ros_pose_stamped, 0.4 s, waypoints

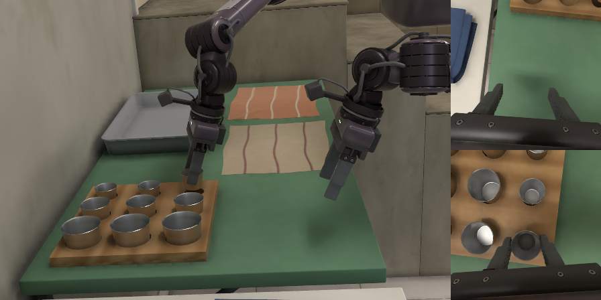R 543 79 63, 32 6 -95, 20 -98 0, 46. L 279 265 113, 39 0 -92, 0 -100 0, 75. Base. Camera 368 1237 556, 8 -93 -36, -100 -6 -8
right_pose: {position: {x: 0.5431, y: 0.0790, z: 0.0627}, orientation: {x: -0.982, y: -0.098, z: -0.162, w: 0.016}}
right_gripper: {position: 0.0459}
left_pose: {position: {x: 0.2786, y: 0.2646, z: 0.1130}, orientation: {x: -0.980, y: -0.002, z: -0.199, w: 0.001}}
left_gripper: {position: 0.0751}
base: {forward: 0.0000, left: 0.0000, turn_left: 0.000}

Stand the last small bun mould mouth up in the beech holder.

right_pose: {position: {x: 0.5425, y: 0.0789, z: 0.0557}, orientation: {x: -0.982, y: -0.098, z: -0.163, w: 0.016}}
right_gripper: {position: 0.0433}
